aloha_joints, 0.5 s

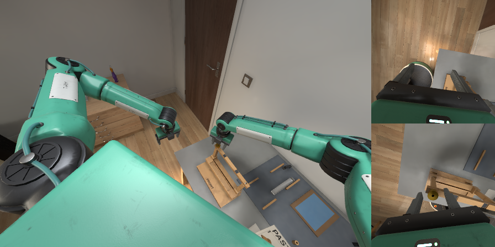R joints 78 0 -111 74 82 -67 -98, 559 97 262, 2 -1 -100, -6 -100 1, 56. L joints 88 65 -122 127 -122 71 130, 417 342 312, 8 15 -98, 86 -51 -1, 97. Torso joints 907. Base. Head 32 50. Camera 122 44 933, 54 34 -77, 53 -85 0
[1.528, 1.136, -2.130, 2.217, -2.121, 1.232, 2.273, 0.88, 1.365, 0.000, -1.933, 1.298, 1.435, -1.175, -1.714, 0.51, 0.907, 0.000, 0.000, 0.000, 0.561, 0.872]

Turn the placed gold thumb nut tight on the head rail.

[1.528, 1.136, -2.130, 2.217, -2.122, 1.232, 2.274, 0.88, 1.365, 0.002, -1.933, 1.301, 1.433, -1.174, -1.710, 0.21, 0.907, 0.000, 0.000, 0.000, 0.561, 0.872]
